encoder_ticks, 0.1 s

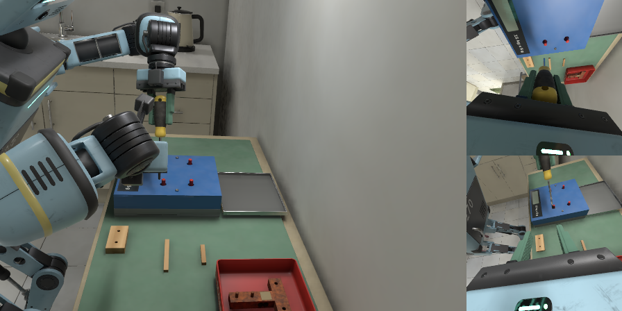R joints 100 80 -55 116 -42 72 -56, 414 -259 1040, 1 81 -58, 100 0 1, 48. L joints 132 26 -81 106 -72 72 -30, 451 -20 1040, 0 -49 -87, 93 -32 18, 33. Torso joints 360. Base. Camera 468 -926 1393, 17 88 -43, 99 -14 9
3188,2961,1422,3371,1565,2864,1407,48,3546,2350,1130,3249,1231,2867,1701,33,360,0,0,2048

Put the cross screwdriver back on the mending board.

3233,2879,1421,3403,1472,2867,1542,48,3506,2346,1136,3296,1194,2732,1898,0,360,0,0,2048
